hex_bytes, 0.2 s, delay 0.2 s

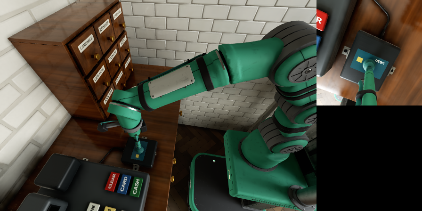R -94 609 258, 0 100 0, -39 0 92, 0. Camera 634, -2 76 65, 100 2 0

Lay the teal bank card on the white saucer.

7C78CA6E97FF7FA839FFF
